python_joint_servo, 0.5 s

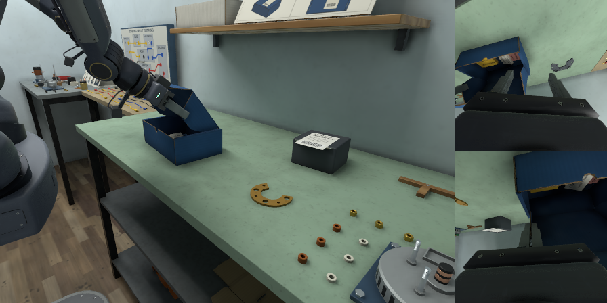R joints -23 30 0 130 -127 40 138, 490 -103 142, 78 -2 -63, 6 100 4, 2. L joints -23 9 -3 128 -61 30 46, 430 148 191, 54 -2 -84, 28 95 16, 75. Torso joints 545. Base. Camera 171 -731 315, 55 74 -38, 80 -60 0
right.servo_j([-0.406, 0.528, -0.003, 2.264, -2.211, 0.703, 2.412])
right.gripper.move(0.002)
left.servo_j([-0.402, 0.149, -0.047, 2.236, -1.060, 0.529, 0.803])
left.gripper.move(0.075)
torso.move(0.545)
base.move(0.000, 0.000, 0.000)

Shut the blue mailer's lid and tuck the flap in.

right.servo_j([-0.407, 0.530, -0.004, 2.261, -2.204, 0.703, 2.410])
right.gripper.move(0.000)
left.servo_j([-0.298, 0.188, 0.065, 1.968, -0.544, 0.862, -0.028])
